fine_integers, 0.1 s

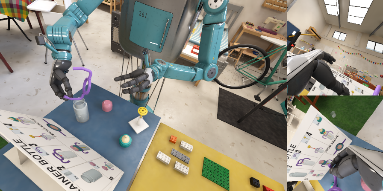R 580 -84 218, 36 88 -31, 35 -44 -83, 4, tips 14 36 124, 21 55 125, 4 54 125. L 501 85 319, 77 -63 -15, -61 -65 -45, 92, tips 15 7 124, 21 -100 126, 4 -100 125. Base. Camera 795 245 613, -69 -18 -71, -43 88 19
58027,-8435,21753,-19345,-1138,-6079,357,1437,3588,12426,2096,5527,12504,384,5363,12510,50127,8466,31888,19098,-12493,19546,9212,1543,688,12418,2110,-10009,12556,417,-10039,12526,0,0,0

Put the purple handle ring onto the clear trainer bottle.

58794,-3558,23074,-19030,1006,-4071,0,1525,4222,12283,2092,5145,12382,402,5189,12408,51654,7242,31717,19057,-12424,19631,9176,1538,704,12414,2114,-9939,12576,416,-10028,12525,4,4,0
